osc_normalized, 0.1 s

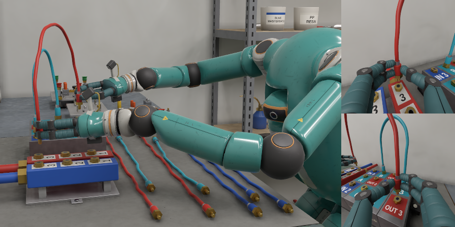R 703 -125 161, 87 47 -14, 48 -88 5, 8, tips 0 -14 144, 12 11 146, -12 11 146. L 782 213 145, 96 -26 -10, -27 -96 -9, 8, tips 0 12 142, 12 -14 145, -12 -12 145. Base. Camera 661 1282 395, -15 -97 -20, -99 16 0

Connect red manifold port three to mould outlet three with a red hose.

[0.004, 0.001, -0.001, 0.005, -0.004, 0.000, 1.00, 0.000, -0.006, 0.003, 0.000, 0.000, 0.000, 0.000, 0.000, 0.000, 0.004, -0.002, 0.001, 0.000, 0.000, 0.000, 1.00, 0.000, 0.000, 0.000, 0.000, -0.006, 0.003, 0.000, 0.000, 0.000, 0.000, 0.000, 0.000]
